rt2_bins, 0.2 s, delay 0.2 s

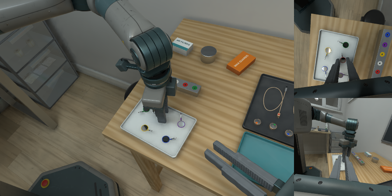R 647 -136 151, -42 89 -21, 90 43 0, 14. L 589 62 17, 0 0 -100, 47 88 0, 24. Camera 538 -269 572, 3 59 -81, 96 -25 -15

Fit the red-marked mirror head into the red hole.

0 128 128 128 128 128 128 227 128 128 128 128 128 128 218
